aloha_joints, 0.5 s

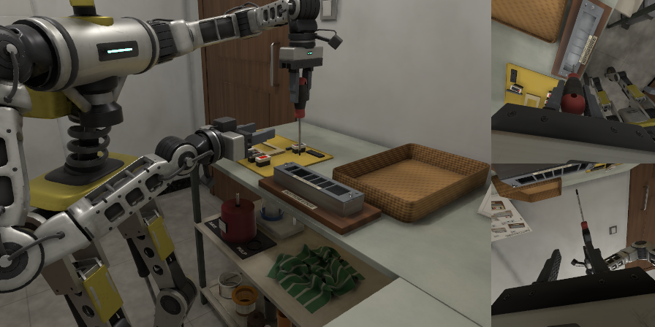R joints 17 25 -52 123 33 -21 -2, 377 92 1028, 46 89 1, -89 46 0, 48. L joints 107 61 -96 106 -79 95 19, 421 278 1069, 0 -1 -100, -45 -89 1, 33. Torso joints 446. Base. Camera 611 -598 1246, -34 86 -37, 93 36 -2
[1.859, 1.057, -1.672, 1.853, -1.384, 1.666, 0.328, 0.30, 0.305, 0.428, -0.902, 2.139, 0.572, -0.363, -0.029, 0.44, 0.446, 0.000, 0.000, 0.000]

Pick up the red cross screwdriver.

[1.859, 1.060, -1.672, 1.855, -1.384, 1.666, 0.329, 0.21, 0.360, 0.042, -0.963, 1.853, 0.408, -0.437, -0.051, 0.44, 0.446, 0.000, 0.000, 0.000]
